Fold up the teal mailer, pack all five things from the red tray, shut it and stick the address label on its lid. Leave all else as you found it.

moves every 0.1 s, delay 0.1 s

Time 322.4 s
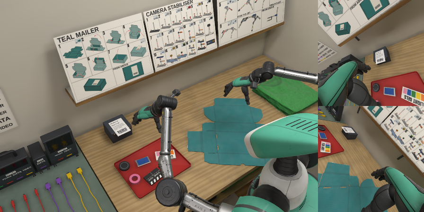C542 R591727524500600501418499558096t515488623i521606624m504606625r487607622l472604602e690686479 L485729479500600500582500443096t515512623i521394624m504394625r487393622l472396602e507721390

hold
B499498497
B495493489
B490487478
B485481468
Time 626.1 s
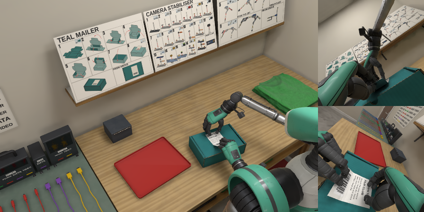C542 R565770508501600495402500479022t515528624i521565625m504565624r487565622l473568609e654729468 L574768486467550580519587454000t515459623i524450625m505449625r490457556l478458551e550764362

R501504500 Li494519490
hold
hold
R501496499
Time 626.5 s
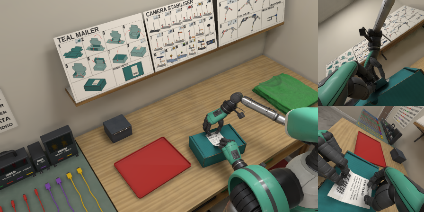C542 R565770507501600495402500479022t515528624i521565625m504564625r487565622l473568609e653729468 L574768486467550580519587454000t515459623i524450625m505450625r490457556l478458551e550764362

R502489497
R504488492
R507494486
R508501484e515505499
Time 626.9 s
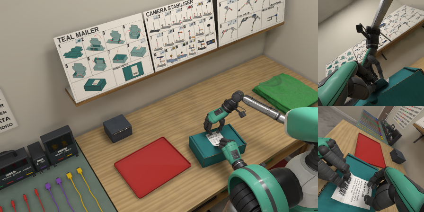C542 R566767505501600495402500479022t515528624i521565625m504565626r487565622l473568609e655729469 L574769486467550580519586454000t515459623i524450625m505450625r490457556l478458551e550764362

R506504485
R503506491
R501507497
R500507500
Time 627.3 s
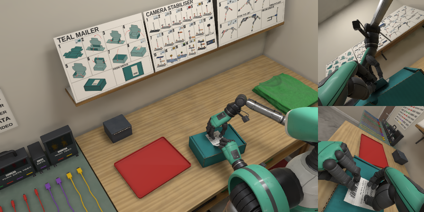C542 R568769500501600495402500479022t515528624i521565625m504565626r487565622l473568609e661732468 L574768486467550580519587454000t515459623i524450625m505450625r490457556l478458551e550764362

R500506500 L500500500
R500504500
hold
hold
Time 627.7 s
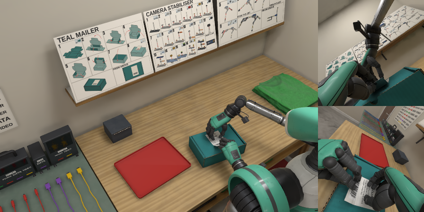C542 R568770500501600495402500479022t515528624i521565625m504565625r487565622l473568609e661732467 L574768486467550580519587454000t515459623i524450625m505450625r490457556l478458551e550764362

L500499500t501485494i497510495m500507496
L500498500t500501500i500501500m500501500
Li500499500m500499500
Rt500501500 L500498499t500501500i500498500m500498500
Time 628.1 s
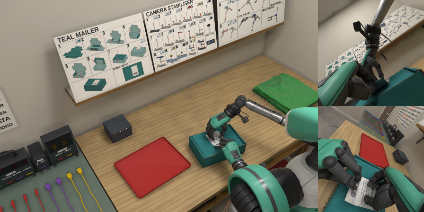C542 R568770500501600495402500479022t515528624i521565625m504565625r487565622l473568609e661732467 L574768486467550580519587454000t514461624i524449626m505449625r490457556l478458551e550764362

L500498499t500501500i500497500m500497500
L500498499t500501500i500497500m500497500
Lt500506500i500491500m500492500r500502503l501502502
Lt500507500m501493500r500501503l500501503
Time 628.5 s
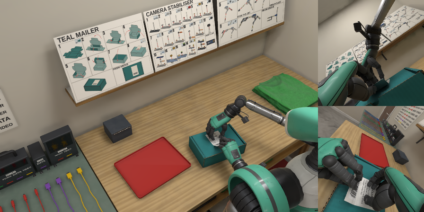C542 R568770500501600495402500479022t515528624i521565625m504565625r487565622l473568609e661732467 L574768486467550580519587454003t515464624i524446625m505446625r490457556l478458551e550764362

L500499500t500507499m501494500r500502506l501502506
Rm499501500 Lt500505499r500500504l500500504
L501499499m501499500r500501503
L502499496r500500502l500500502
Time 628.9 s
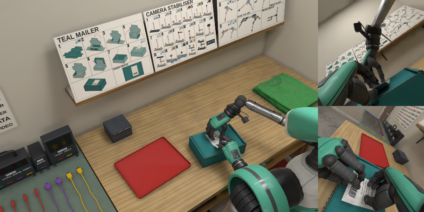C542 R568770500501600495402500479022t515528624i521565625m504565625r487565622l473568609e661732467 L574767486467550580519587454018t515472624i523439625m506439625r490459562l478460557e550764362

Rm500501500 L503499492t500499500r500500502
L504499490t500497500r500500502
Rt498500500 L504499490t500496500r500500502l500500501
L504499490t500496500
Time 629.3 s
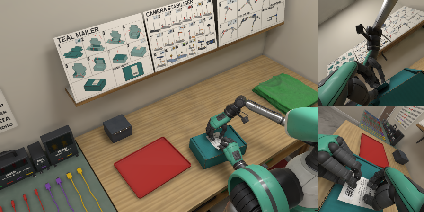C542 R568770500501600495402500479021t517529624i521565625m504565624r487565622l473568609e661732467 L575767483467550580519587454019t515473624i523439625m506439625r490459564l478460558e550764360

Rt497500500m500502501 L505499489t500496500r500501501
Rt497500501m500502502 L505496481499502499500t500496500r500501501l501501501
R501501500t499499500m500503502 L504493473498505499500
R502494497 L499495472499507500500t500496499
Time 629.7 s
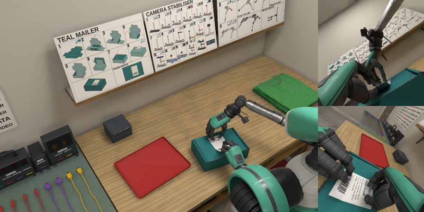C542 R568770500501600495402500479020t514529625i521565625m504564624r487565622l473568609e661733467 L576766477469551580519586453016t515470625i523439625m506439625r490460566l479461559e549764356

R503488494t501499500m500503502 L492498477499508500500
R505489487 L488501481499509500500t500499499
R508496481m500499499 L487501482499509500500
R509502479m500498499 L487501481499509500500t499501500
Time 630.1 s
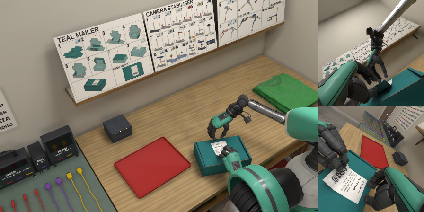C542 R570767496501600495402500479023t515528625i521565625m504567627r487565622l473568609e663733467 L573766467479552583512585449013t516467624i523439625m506439625r490460566l479461560e539759346

R507504482 L488501482500509500500
R504505489 L489501487500508500500t499501500
R502505496 L490500492500507500500
R500505500 L491500494500506500500
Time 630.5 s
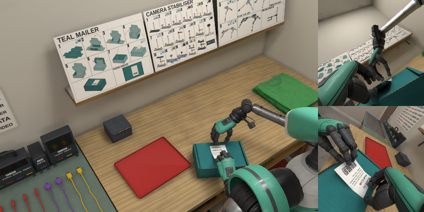C542 R572768490501600495402500479022t515528625i521565625m504565625r487565622l473568609e669736465 L569766461490553584506585448014t516468624i523439625m506439625r490460566l479461560e526750340

R500505501 L491500494500506500500
R500505500 L491500494500506500500t498501501
R500504500 L491500495499506500500
R500504500t499500500 L494499497
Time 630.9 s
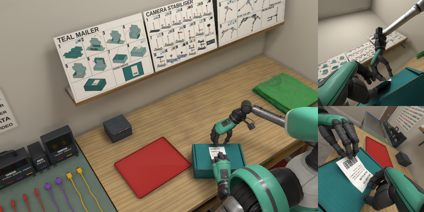C542 R572770490501600495402500479021t516529625i521565625m504565625r487565622l473568609e669736465 L566766458498553585501585447015t516469624i523439625m506439625r490460566l479461560e518743338

L497499499500501500500
Rt498499500
hold
R501502501t497498500m500501500 Lt497503499i500497500m500497500
